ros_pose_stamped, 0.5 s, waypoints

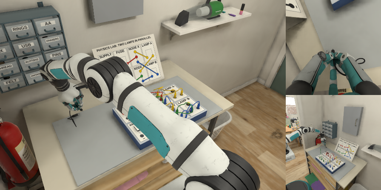R 780 124 113, 9 -27 -96, -26 92 -29, 3, tips 0 -6 146, 8 0 147, 3 11 147, -7 9 148, -10 -1 147. Base. Camera -35 255 811, 66 -41 -63, -52 -85 1
pose: {position: {x: 0.7797, y: 0.1241, z: 0.1127}, orientation: {x: -0.135, y: 0.980, z: -0.144, w: 0.025}}
gripper: {position: 0.0035}
thumb: {thumb_x: 0.0000, thumb_y: -0.0065, thumb_z: 0.1456}
index: {index_x: 0.0081, index_y: 0.0003, index_z: 0.1469}
middle: {middle_x: 0.0030, middle_y: 0.0106, middle_z: 0.1473}
ring: {ring_x: -0.0072, ring_y: 0.0093, ring_z: 0.1480}
little: {little_x: -0.0103, little_y: -0.0013, little_z: 0.1465}
base: {forward: 0.0000, left: 0.0000, turn_left: 0.000}

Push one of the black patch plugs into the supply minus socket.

pose: {position: {x: 0.7529, y: 0.1256, z: 0.2253}, orientation: {x: -0.046, y: 0.992, z: -0.110, w: 0.028}}
gripper: {position: 0.0000}
thumb: {thumb_x: 0.0000, thumb_y: -0.0070, thumb_z: 0.1464}
index: {index_x: 0.0056, index_y: -0.0046, index_z: 0.1451}
middle: {middle_x: 0.0049, middle_y: 0.0011, middle_z: 0.1441}
ring: {ring_x: -0.0003, ring_y: 0.0026, ring_z: 0.1435}
little: {little_x: -0.0032, little_y: -0.0017, little_z: 0.1447}
base: {forward: -0.0001, left: 0.0000, turn_left: 0.000}
